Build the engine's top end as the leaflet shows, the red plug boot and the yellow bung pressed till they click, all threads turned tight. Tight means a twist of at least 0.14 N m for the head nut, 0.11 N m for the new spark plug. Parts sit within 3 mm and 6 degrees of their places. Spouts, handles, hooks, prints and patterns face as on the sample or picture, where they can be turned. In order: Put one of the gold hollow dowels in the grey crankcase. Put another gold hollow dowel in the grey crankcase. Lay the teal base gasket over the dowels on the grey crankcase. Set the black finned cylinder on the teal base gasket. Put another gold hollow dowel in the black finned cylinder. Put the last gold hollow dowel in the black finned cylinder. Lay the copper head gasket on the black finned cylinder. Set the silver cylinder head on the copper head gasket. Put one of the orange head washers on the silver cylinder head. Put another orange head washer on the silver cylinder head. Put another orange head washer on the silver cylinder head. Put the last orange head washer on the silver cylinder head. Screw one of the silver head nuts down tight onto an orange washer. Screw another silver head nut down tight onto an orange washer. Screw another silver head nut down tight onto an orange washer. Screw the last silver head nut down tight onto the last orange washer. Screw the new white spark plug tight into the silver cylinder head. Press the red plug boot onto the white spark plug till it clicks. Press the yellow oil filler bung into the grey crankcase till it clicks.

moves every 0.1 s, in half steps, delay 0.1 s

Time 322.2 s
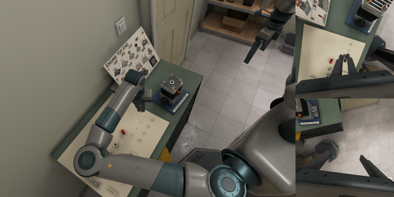C559 R631669411500600500579500562128e598554349 L480701354500600500600500493017e444648279

L579468578502454501500
L579472578502456501500
L578476579502456501500
L578480579500454500500
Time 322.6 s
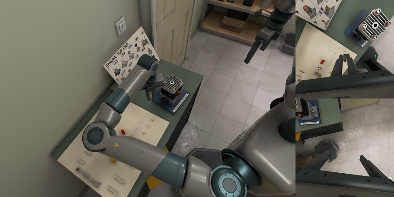C559 R631669411500600500579500562128e598554349 L493696368500600500598500521017e450643297

L578484579500454500500
L578486579502454501500
L576488579502456501500
L577490577503456499500
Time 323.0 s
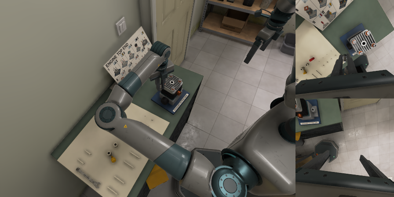C559 R631670411500600500579500562128e598554349 L507693382500600499588501547017e459639314

L574494573503456499500
L563506564502462501500
L552516550502470501500
L532528530502482501500
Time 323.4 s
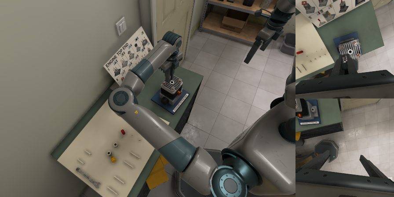C559 R631670411500600500579500562128e598554349 L521693397500600499571501570017e472638331

L517530512
L502522501
L499510497
hold
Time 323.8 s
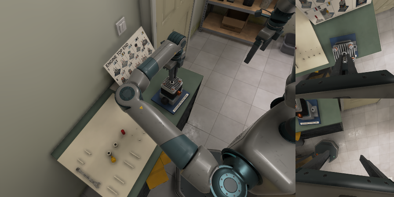C559 R631670411500600500579500562128e598554349 L524697400500600500567500574017e473640332

hold
hold
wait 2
L500498496
L498498495
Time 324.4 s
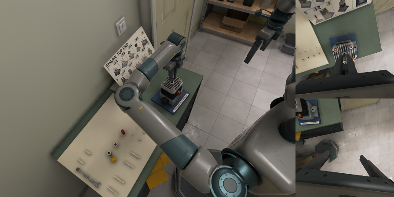C559 R631670411500600500579500562128e598554349 L523698400500600500567500574017e473640332

hold
hold
hold
L501504498
L503510499
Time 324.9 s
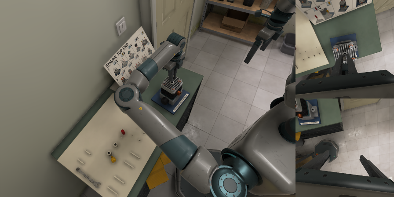C559 R631670411500600500579500562128e598554349 L523698399500600500567500574017e473640332

L503516499
L503516497
L502516496
L502514496
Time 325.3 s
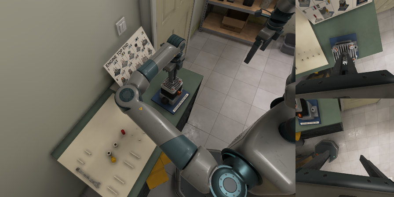C559 R631670411500600500579500562128e598554349 L523701399500600500567500574017e473642332

L499510497
hold
hold
hold
hold
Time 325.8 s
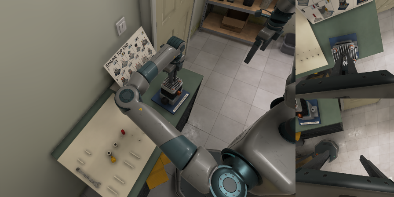C559 R631670411500600500579500562128e598554349 L523702399500600500567500574017e472643332

L501498498500516500500
L501498498500536500500
L501500498500572500500
L501500498500604500500
L501500498500626500500
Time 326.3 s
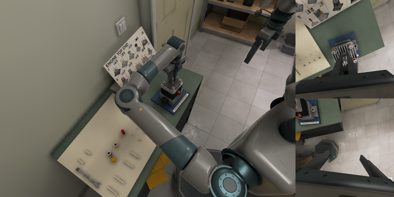C559 R631670411500600500579500562128e598554349 L523702399500600500580500560017e472643332

L501500498500634500500
L502498496500634500500
L502498496500634500500
L502498496500634500500
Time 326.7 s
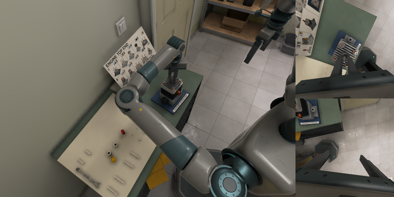C559 R631670411500600500579500562128e598554349 L523702399500600500599500486017e473644332

L502498496500636500500
L502498496500636500500
L502498496500636500500
L502498496500634500500
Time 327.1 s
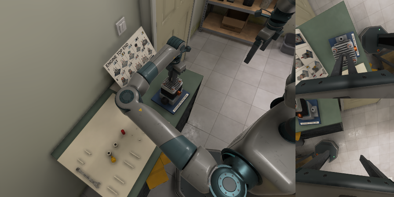C559 R631670411500600500579500562128e598554349 L523702399500600500549500413017e473645332

L502498496500634500500
L500498496500634500500
L500498496500636500500
L500498496500636500500
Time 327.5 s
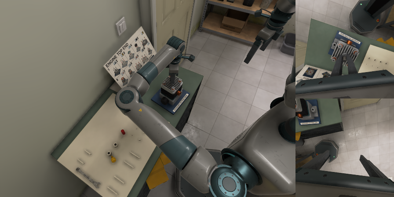C559 R631670411500600500579500562128e598554349 L523702399500600500470500405017e472646332

L500498496500636500500
L499498497500634500500
L499498497500634500500
L499498497500634500500
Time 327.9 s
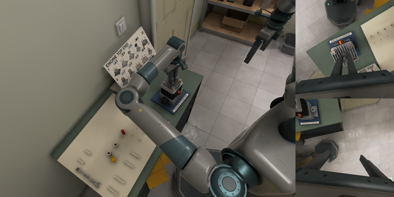C559 R631670411500600500579500562128e598554349 L523702399500600500415500448017e472646332

L499498497500632500500
L499498497500620500500
L499498497500600500500
L499498497500564500500
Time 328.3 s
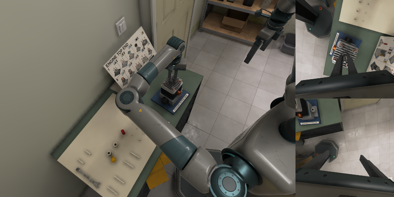C559 R631670411500600500579500562128e598554349 L523703399500600500403500524017e473647332

hold
hold
hold
hold
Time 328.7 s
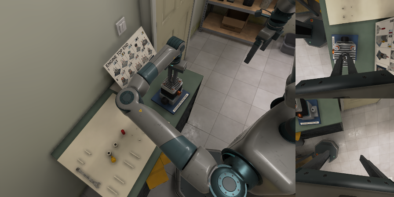C559 R631670411500600500579500562128e598554349 L523703399500600500414500550017e473647332

L501498498500484500510
L501498498500464500509
L501498498500428500500
L502498496500398500500
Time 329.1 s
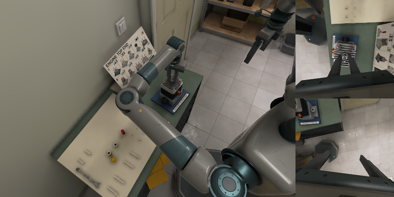C559 R631670411500600500579500562128e598554349 L523703399500600500408500539026e473647332

L503498497500376500500
L503498497500370500500
L501498498500368500500
L501498498500368500500
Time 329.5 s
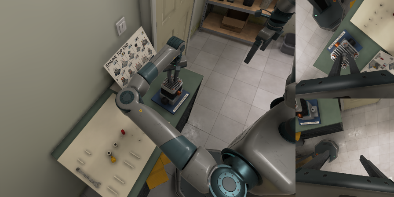C559 R631670411500600500579500562128e598554349 L523703399500600500405500468026e473647332

L501498498500366500500
L501498498500366500500
L501498498500368500500e500492500
L501498498500368500500
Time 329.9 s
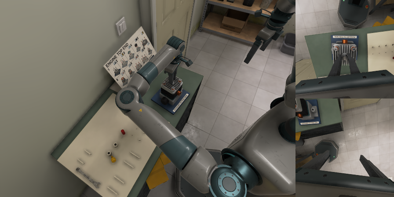C559 R631670411500600500579500562128e598554349 L523703399500600500458500409026e473646332

L501498498502368501500
L500498496500366500500
L500498496500368500500
L499498497500368500500
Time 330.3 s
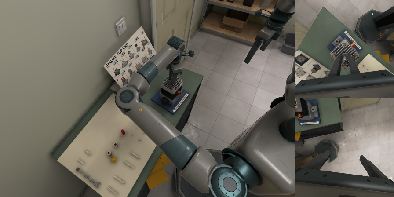C559 R631670411500600500579500562128e598553349 L523702399500600500545500411026e472645332

L501498498500368500500
L501498498500366500500
L502498496500366500500
L501498498500366500500
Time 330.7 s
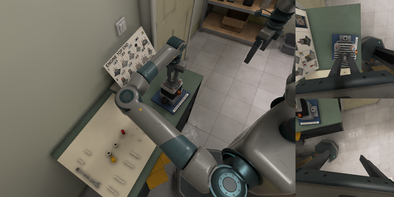C559 R631670411500600500579500562128e598553349 L523703399500600500596500471026e472644332

L501498498502368501500
L501498498502368501500
L502498496500368500500
L502498496500368500500
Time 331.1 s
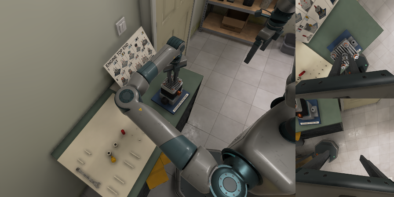C559 R631670411500600500579500562128e598553349 L523702399500600500592500540026e472644332

L501498498500368500500
L501498498500370500500
L501498498500382500500
L499498497500402500500
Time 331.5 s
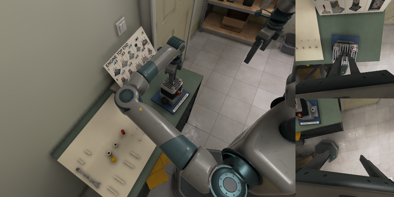C559 R631670411500600500579500562128e598553349 L523702399500600500536500593026e472643332

L499498497500438500500
L501498498500470500500
hold
hold
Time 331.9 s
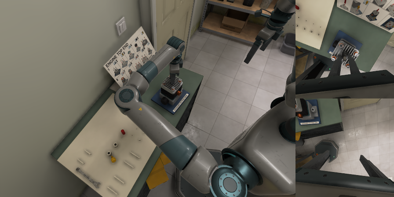C559 R631670411500600500579500562128e598553349 L523702399500600500500500600026e472643332

hold
L499498497500516500474
L499498497500536500500
L501498498500572500500
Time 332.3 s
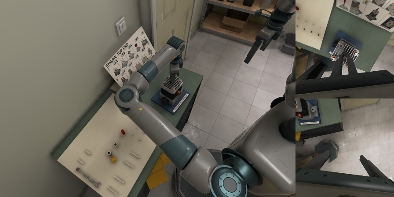C559 R631670411500600500579500562128e598553349 L523702399500600500508500600017e472643332

L501498498500604500500
L501498498500624500500
L501498498500632500500
L501498498500632500500
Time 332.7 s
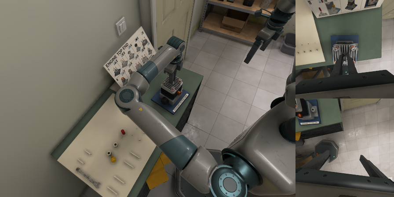C559 R631670411500600500579500562128e598553349 L523703399500600500561500579017e472643332

L501498498500632500500
L501498498500632500500
L501498498500634500500
L501498498500634500500
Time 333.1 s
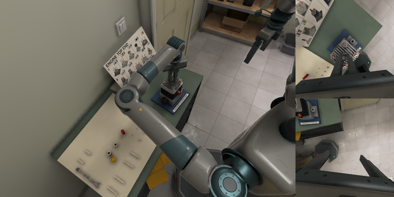C559 R631670411500600500579500562128e598553349 L523703399500600500600500501017e473644332

L501498498500634500500
L501498498500632500500
L501498498500632500500
L501498498500632500500
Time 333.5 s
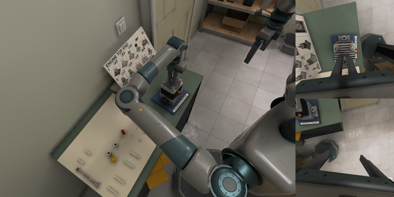C559 R631670411500600500579500562128e598553349 L523703399500600500576500436017e473645332

L501498498500634500500
L501498498500634500500
L501498498500634500500
L501498498500632500500
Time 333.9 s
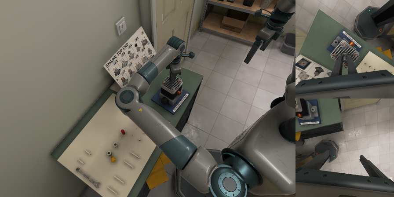C559 R631670411500600500579500562128e598553349 L523703399500600500496500400017e473646332

L501498498500632500500
L501498498500632500500
L501498498500634500500
L501498498500634500500
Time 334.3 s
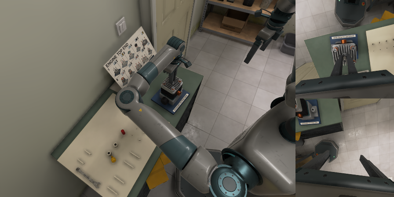C559 R631670411500600500579500562128e598553349 L523703399500600500425500433017e473646332

L501498498500634500500
L501498498500632500500
L501498498500630500500
L501498498500616500500
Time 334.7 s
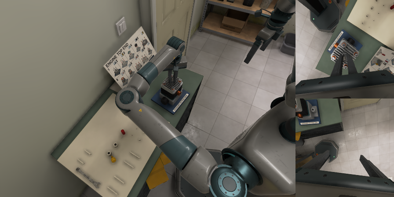C559 R631670411500600500579500562128e598553349 L523703399500600500400500508017e473647332

L501498498500598500500
L501498498500562500500
hold
L501498498500508500500
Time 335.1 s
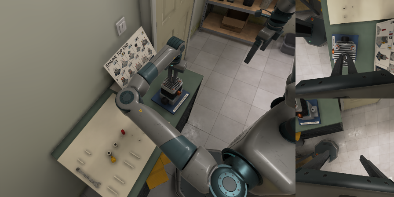C559 R631670411500600500579500562128e598553349 L523703399500600500413500549017e473647332

hold
hold
L501498498500484500510
L501498498500464500509
L502498496500428500500
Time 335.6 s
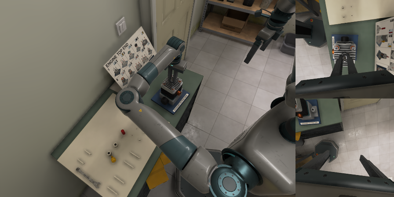C559 R631670411500600500579500562128e598553349 L523703399500600500413500549027e473647332

L502498496500398500500
L500498496500376500500
L499498497500370500500
L499498497500368500500
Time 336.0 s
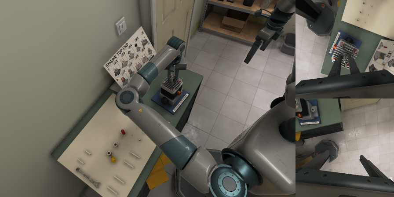C559 R631670411500600500579500562128e598553349 L523703399500600500400500497026e473647332

L501498498500368500500
L501498498500368500500
L501498498500366500500
L501498498500366500500
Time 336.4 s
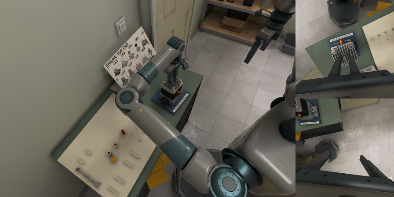C559 R631670411500600500579500562128e598553349 L523703399500600500432500426026e473646332

L502498496500366500500
L502498496500368500500
L501498498500368500500
L501498498502368501500
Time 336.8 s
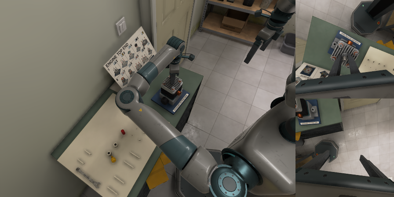C559 R631670411500600500579500562128e598553349 L523703399500600500516500401026e473646332

L501498498502368501500e500494500
L502498496500368500500
L499498497500366500500
L499498497500366500500
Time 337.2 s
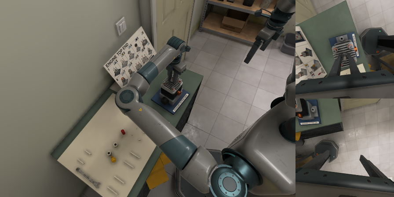C559 R631669411500600500579500562128e598553350 L523703399500600500582500443026e473645332

L501498498500368500500
L501498498500368500500
L502498496500368500500
L502498496500366500500
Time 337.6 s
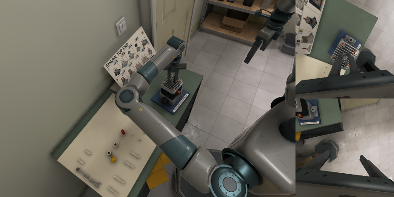C559 R631670411500600500579500562128e598553350 L523703399500600500598500520026e472644332

L502498496502368501500
L501498498500368500500
L501498498500370500500e502490501
L501498498500382500500
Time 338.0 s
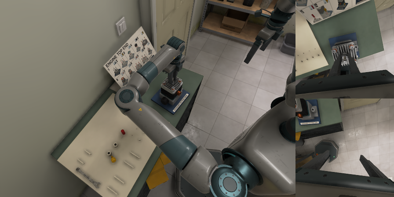C559 R631670411500600500579500562128e598553350 L523703399500600500553500584026e472644332

L501498498500402500500
L501498498500438500500
L501498498500470500500
hold
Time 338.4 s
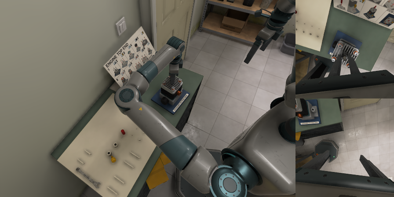C559 R631670411500600500579500562128e598554349 L523703399500600500504500600026e472642332

hold
hold
L501498498500516500474
L501498498500536500500
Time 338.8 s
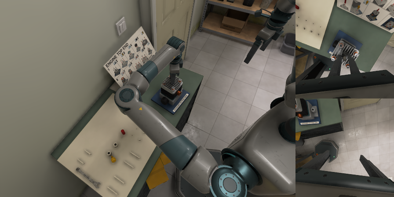C559 R631670411500600500579500562128e598554349 L523703399500600500501500600026e472642332

L501498498500572500500
L501498498500604500500
L501498498500624500500
L501498498500632500500
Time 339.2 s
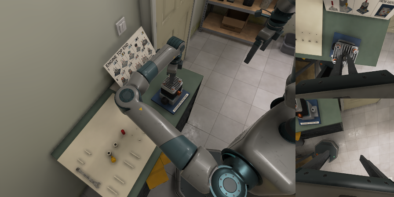C559 R631670411500600500579500562128e598554349 L523703399500600500536500593017e473643332

L501498498500632500500
L501498498500632500500
L501498498500632500500
L501498498500634500500
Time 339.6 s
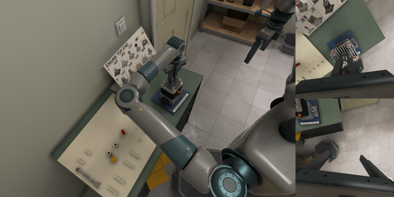C559 R631670411500600500579500562128e598554349 L523703399500600500592500539017e473644332

L501498498501634498500
L501498498501632498500
L501498498500632500500
L501498498500632500500
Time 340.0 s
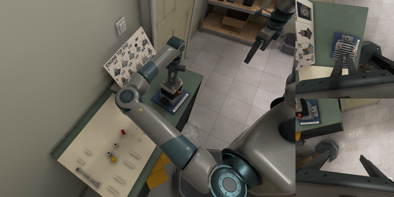C559 R631670411500600500579500562128e598554349 L523703399500600500588500452017e473645332

L501498498500634500500
L501498498500634500500
L501498498500632500500
L501498498500632500500
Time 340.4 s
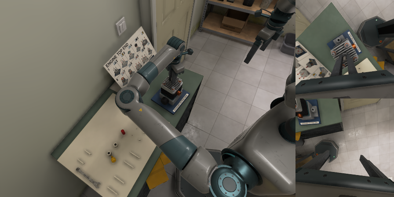C559 R631670411500600500579500562128e598554349 L523703399500600500535500406017e473645332

L501498498500632500500
L501498498500634500500
L501498498500634500500
L501498498500632500500
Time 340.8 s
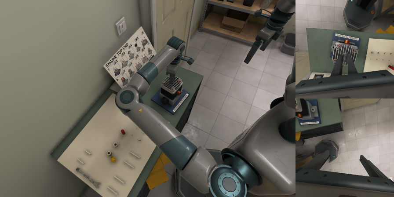C559 R631670411500600500579500562128e598554349 L523703399500600500457500410017e473646332

L501498498500632500500
L501498498500632500500
L501498498500634500500
L501498498500630500500
